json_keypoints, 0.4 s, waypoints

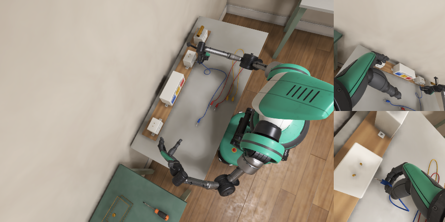R 607 -306 58, 6 42 -91, -9 -90 -42, 7, tips 15 38 122, 23 62 124, 6 60 123, -10 43 56, -22 42 51. L 478 362 360, 21 -91 -36, -92 -31 25, 96, tips 15 12 123, 21 -106 124, 4 -106 125, -13 -107 122, -28 -104 102. Base. Camera 239 411 1402, 30 -17 -94, -87 -44 -20
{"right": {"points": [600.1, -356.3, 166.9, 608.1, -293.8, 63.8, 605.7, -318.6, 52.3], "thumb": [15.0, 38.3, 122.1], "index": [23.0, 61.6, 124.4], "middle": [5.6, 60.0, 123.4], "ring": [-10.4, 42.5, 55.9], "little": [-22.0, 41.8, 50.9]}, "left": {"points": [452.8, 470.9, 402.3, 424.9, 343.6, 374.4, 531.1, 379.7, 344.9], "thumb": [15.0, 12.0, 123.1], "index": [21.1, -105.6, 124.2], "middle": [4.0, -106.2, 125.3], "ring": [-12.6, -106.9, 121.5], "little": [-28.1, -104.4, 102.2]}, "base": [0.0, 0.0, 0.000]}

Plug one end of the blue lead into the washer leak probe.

{"right": {"points": [606.9, -356.0, 167.8, 614.4, -296.8, 63.2, 612.8, -314.9, 54.8], "thumb": [16.5, 46.4, 119.2], "index": [22.2, 56.0, 122.6], "middle": [5.9, 56.2, 122.0], "ring": [-10.2, 42.3, 55.9], "little": [-21.3, 41.0, 50.7]}, "left": {"points": [453.3, 470.0, 402.8, 425.3, 342.8, 374.8, 531.2, 379.0, 344.4]}, "base": [-0.1, 0.0, 0.000]}
